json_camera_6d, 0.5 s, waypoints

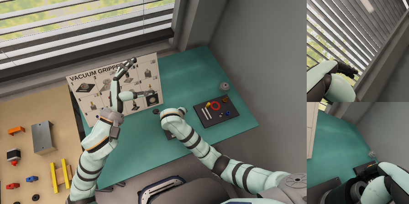R 116 77 901, -6 44 89, 71 -61 35, 49, tips 13 5 105, 19 66 106, 4 68 105. L -30 -67 494, 87 -48 14, 49 87 -6, 81, tips 13 10 103, 18 -89 104, 3 -89 105. Base. Camera 953, 4 -44 -90
{"right": {"position": [0.116, 0.077, 0.901], "rotation": [-0.704, -0.654, 0.279, 0.708, -0.613, 0.350], "gripper": 0.049, "thumb": [0.013, 0.005, 0.105], "index": [0.019, 0.066, 0.106], "middle": [0.004, 0.068, 0.105]}, "left": {"position": [-0.030, -0.067, 0.494], "rotation": [0.096, -0.119, -0.988, 0.490, 0.870, -0.057], "gripper": 0.081, "thumb": [0.013, 0.010, 0.103], "index": [0.018, -0.089, 0.104], "middle": [0.003, -0.089, 0.105]}, "base": [0.000, 0.000, 0.000]}

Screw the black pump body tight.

{"right": {"position": [0.118, 0.078, 0.900], "rotation": [-0.656, -0.686, 0.313, 0.753, -0.575, 0.318], "gripper": 0.034, "thumb": [0.011, 0.020, 0.104], "index": [0.017, 0.060, 0.105], "middle": [0.004, 0.064, 0.104]}, "left": {"position": [-0.028, -0.067, 0.494], "rotation": [0.098, -0.118, -0.988, 0.491, 0.870, -0.055], "gripper": 0.081, "thumb": [0.013, 0.010, 0.103], "index": [0.018, -0.089, 0.104], "middle": [0.003, -0.089, 0.105]}, "base": [0.000, 0.000, 0.000]}
